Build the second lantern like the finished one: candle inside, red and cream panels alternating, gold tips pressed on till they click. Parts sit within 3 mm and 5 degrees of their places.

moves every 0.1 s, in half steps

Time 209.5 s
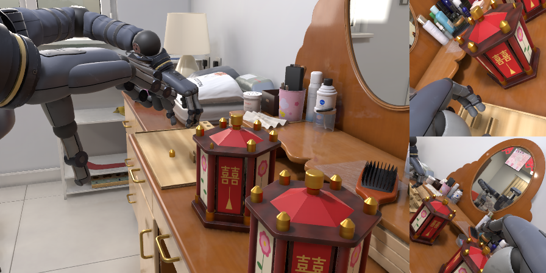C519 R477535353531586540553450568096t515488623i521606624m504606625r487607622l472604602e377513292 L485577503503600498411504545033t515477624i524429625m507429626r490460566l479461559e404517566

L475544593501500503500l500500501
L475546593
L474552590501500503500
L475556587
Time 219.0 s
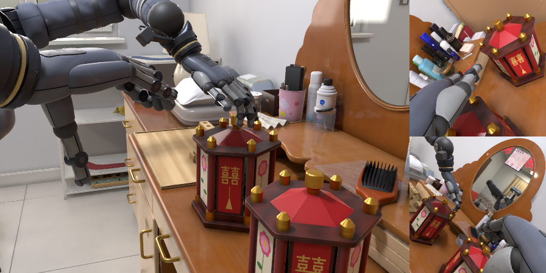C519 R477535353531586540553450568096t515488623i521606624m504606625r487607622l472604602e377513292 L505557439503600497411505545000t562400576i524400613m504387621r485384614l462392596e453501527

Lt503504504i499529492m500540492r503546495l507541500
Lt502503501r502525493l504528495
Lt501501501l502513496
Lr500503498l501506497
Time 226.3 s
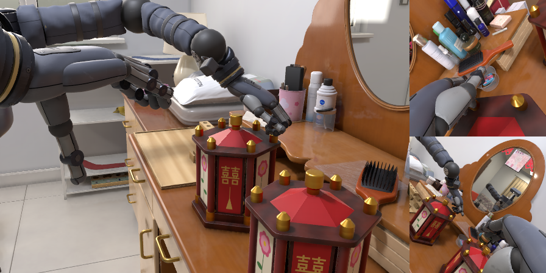C519 R476534353531586540553449568096t515488623i521606624m504606625r487607622l472604602e377513292 L530570451505600499402505519000t564404580i524431596m503430601r487434599l469441585e458510521

Li498501503m503500504
Li498501504
Lm503500505
Li498501504m503500505
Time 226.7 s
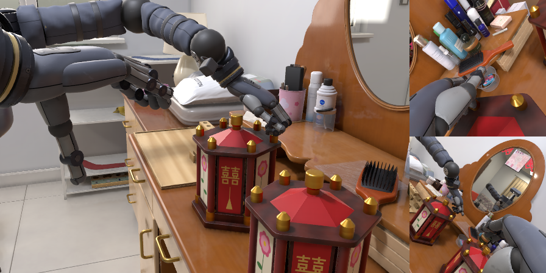C519 R476534353531586540553449568096t515488623i521606624m504606625r487607622l472604602e377513292 L530570451506600499402506519000t564404580i524431597m504429601r487434599l469441585e458510521

Li497501504m503500505
L497544503m503500506
L497530503m503500506
L497514503i497502503e503490491
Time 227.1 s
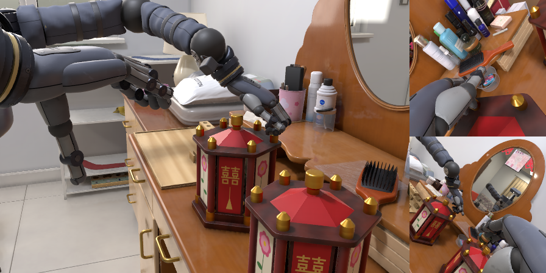C519 R476535353531586540553449568096t515488623i521606624m504606625r487607622l472604602e377513292 L530570451506600499402506519000t564404580i524431599m504429603r487434599l469441585e458509521

L499498502m504500505
L498484506i497501501m504500503
L492476521i498500499m502500501
L485474541m500500499
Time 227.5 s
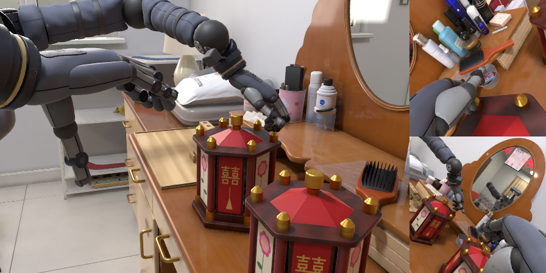C519 R477535353531586540553450568096t515488623i521606624m504606625r487607622l472604602e377513292 L529567452501600500402501519000t564404580i521433602m507429609r487434599l469441585e457506522

L478484560i501498498m498500497
L475498570m498500496
L478508566i501499499e464500553
L483516553i501500499
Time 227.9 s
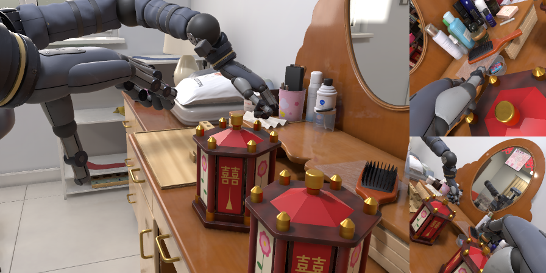C519 R477535353531586540553450568096t515488623i521606624m504606625r487607622l472604602e377513292 L525564465500600500402500519000t564404580i522432599m505429605r487434599l469441585e450506534

L490526526
L495534507
L500536500
L497538501
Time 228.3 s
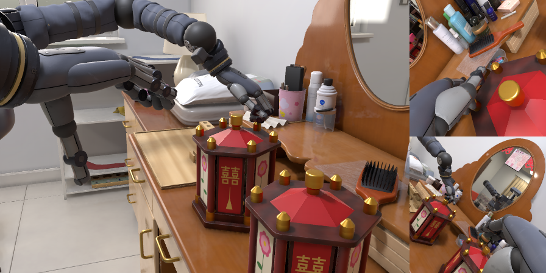C519 R477535353531586540553450568096t515488623i521606624m504606625r487607622l472604602e377513292 L524569470502600499402502519000t564404580i523432597m505430603r487434599l469441585e448508537

L497548503
L497554503
L497552503
Li499499505m501500503
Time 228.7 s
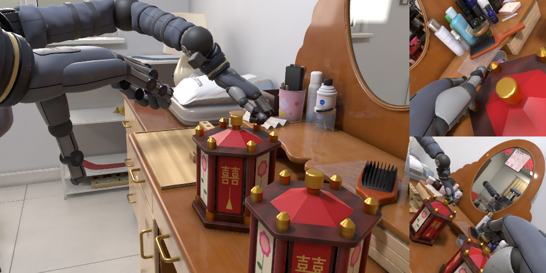C519 R476534353531586540553449568096t515488623i521606624m504606625r487607622l472604602e377513292 L524570469505600499402505519000t564404580i524432595m504430601r487434599l469441585e448510537

Lm501499505
Li499499505
Lm502500505
Li498500504
Li498500504m503500505
L497544503i498500504m503500506
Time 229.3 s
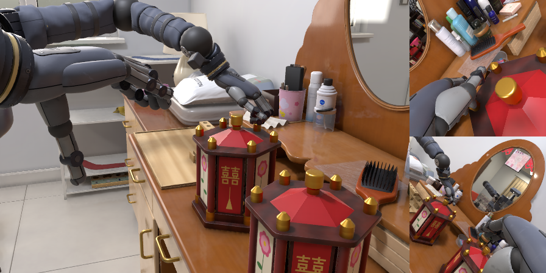C519 R476535353531586540553449568096t515488623i521606624m504606625r487607622l472604602e377513292 L524570469506600499402506519000t564404580i524431598m504430602r487434599l469441585e448510537

L497530503i497500504
L497514503m503500506e505488491
L499496502e502484494
L493484502m503500503e499482497
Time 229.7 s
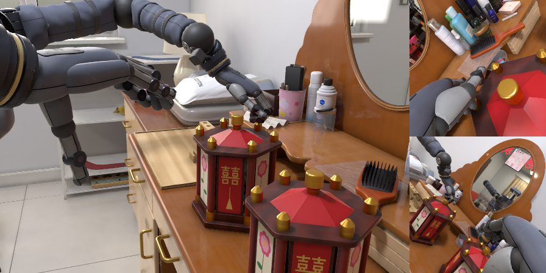C519 R477535353531586540553450568096t515488623i521606624m504606625r487607622l472604602e377513292 L523568470503600500402503519000t564404580i522432601m506429607r487434599l469441585e448507537

L477478504m502500501e491484507
L457474508m501500498
L436484513i500500499m499500497
L429498515i501499499
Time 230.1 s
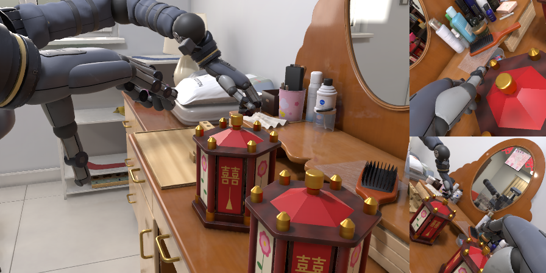C519 R477535353531586540553450568096t515488623i521606624m504606625r487607622l472604602e377513292 L515564471500600500402500519000t564404580i521431601m507429607r487434599l469441585e443505542

L433508514i501500498m499500498
L447516511i501500498m499500498
L471526504
L491534501
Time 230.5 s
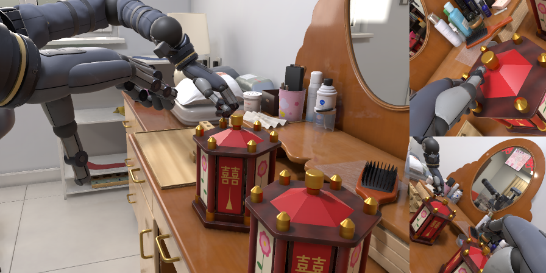C519 R477535353531586540553450568096t515488623i521606624m504606625r487607622l472604602e377513292 L504567474500600500402500519000t564404580i522431599m505429604r487434599l469441585e438507547

L500536500e506508496
L500538500m500500501
L497546501
L497552503
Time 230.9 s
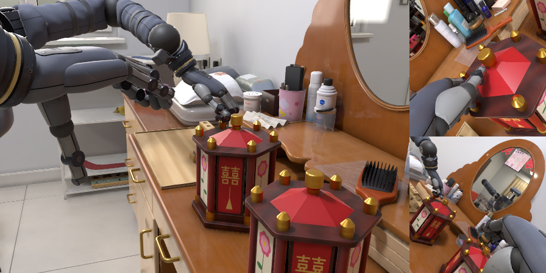C519 R476535353531586540553449568096t515488623i521606624m504606625r487607622l472604602e377512292 L504570473504600499402504519000t564404580i523432597m504430601r487434599l469441585e438508547

L496550505m501499504
Li499500503m501498506
L496548505m501498507
hold
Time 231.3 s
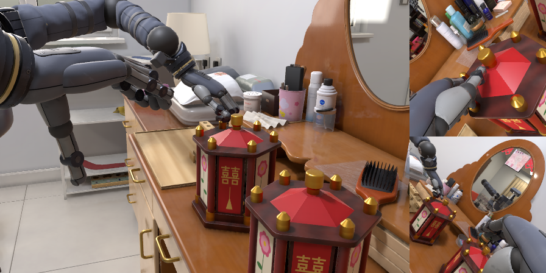C519 R476535353531586540553449568096t515488623i521606624m504606625r487607622l472604602e377513292 L505570473506600499402506519000t564404580i523432596m504431600r487434599l469441585e438509547

L494542504m501498508
L494530504i498500504m502497508
L496514505i498500504m502497508
L499496504i498501503
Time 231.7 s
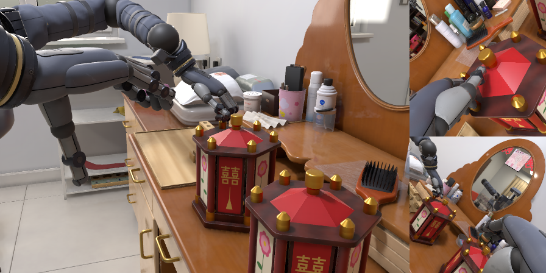C519 R477535353531586540553450568096t515488623i521606624m504606625r487607622l472604602e377513292 L504569474504600499402504519000t564404580i523431599m504429604r487434599l469441585e437508548

L494482498i498501502m502498505
L483476483m502499503
L470474466i501500499m501500500
L458484451i501500498m500501498e519480477
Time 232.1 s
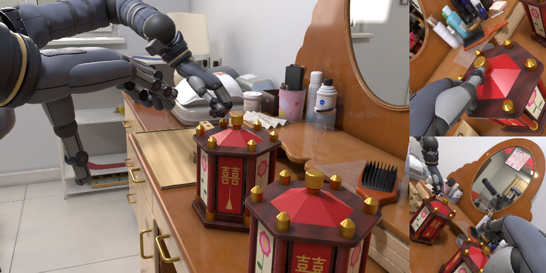C519 R477535353531586540553450568096t515488623i521606624m504606625r487607622l472604602e377513292 L500565470500600500402500519000t564404580i521432601m507427609r487434599l469441585e438505546

L453498442i501499499m499502496e525484473
L455508448i501499499m498501496e525492473
L466516460
L482526481i500500499
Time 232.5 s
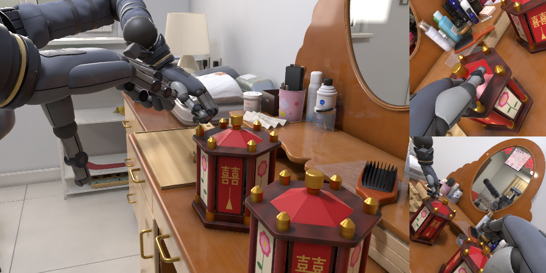C519 R477535353531586540553450568096t515488623i521606624m504606625r487607622l472604602e377513292 L491566460500600500402500519000t564404580i523431599m505429604r487434599l469441585e443503541

L494532494
L500536500
L499538502
L499546504
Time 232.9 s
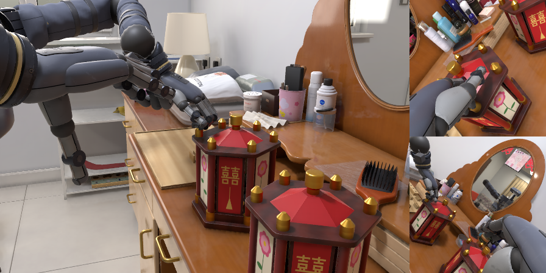C519 R477535353531586540553450568096t515488623i521606624m504606625r487607622l472604602e377513292 L491570458503600499402503519000t564404580i523432596m504430601r487434599l469441585e444506540

L496552505
Li499500503m501500504
Li499500503m502500505
Li499500504
Lm502499506
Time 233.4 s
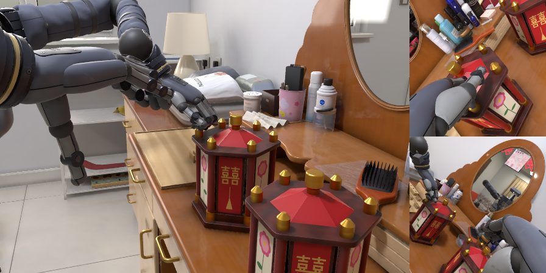C519 R476535353531586540553449568096t515488623i521606624m504606625r487607622l472604602e377513292 L492570458506600499402506519000t564404580i524433595m504430600r487434599l469441585e444508541

Li498500505m502499507
Lm502499508
L496542505i498499506m503499508
L496528505i498499507m503498508
L496512505i498498507e502490494
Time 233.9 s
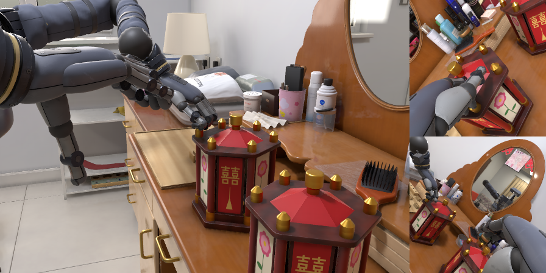C519 R476535353531586540553450568096t515488623i521606624m504606625r487607622l472604602e377513292 L491570458505600499402506519000t564404580i524432598m504430603r487434599l469441585e444507541

L497496503i498498506m504498507e499482496
L497474501i497499504e496476499
L497444501i497499503m503500502e492468499
L499420508i500500499m501500500e480458508
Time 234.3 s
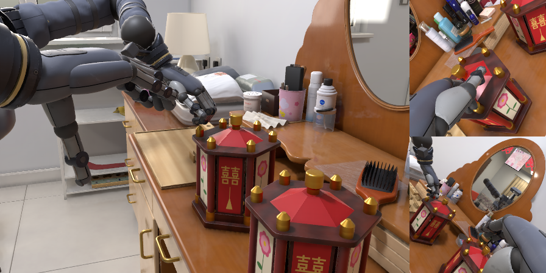C519 R477535353531586540553450568096t515488623i521606624m504606625r487607622l472604602e377513292 L491565459501600500402501519000t564404580i521430604m507428610r487434599l469441585e443502541

L496414528i501500497m499500498
L495424554i501500497m499500497
L495446579
L492464591i501501497m498501496
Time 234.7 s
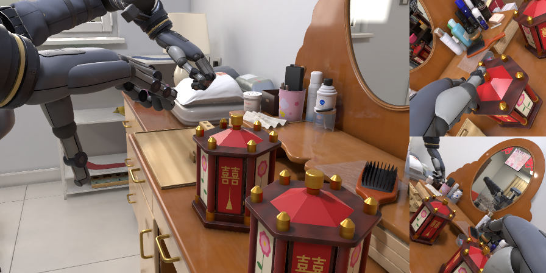C519 R477535353531586540553450568096t515488623i521606624m504606625r487607622l472604602e377513292 L490547469500600500402500519000t564404580i522430601m506428607r487434599l469441585e433497549

L492474593e425514554
L493480583i500501498m499501498e433514544
L495486562e452512527
L497494537
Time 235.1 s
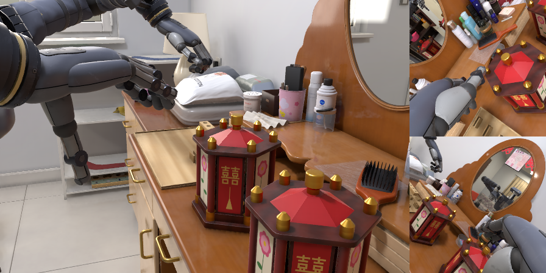C519 R477535353531586540553450568096t515488623i521606624m504606625r487607622l472604602e377513292 L488543486500600500402500519000t564404580i523432598m505429604r487434599l469441585e419500558

L500498517
hold
hold
hold
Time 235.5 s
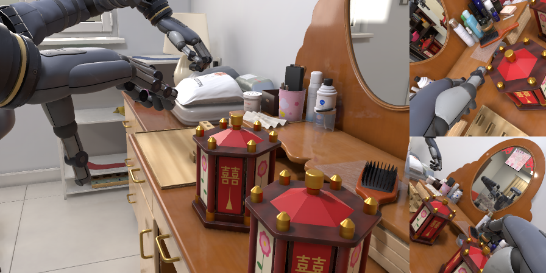C519 R477535353531586540553450568096t515488623i521606624m504606625r487607622l472604602e377513292 L488542488500600500402500519000t564404580i522432598m505429604r487434599l469441585e417501559

hold
hold
hold
hold
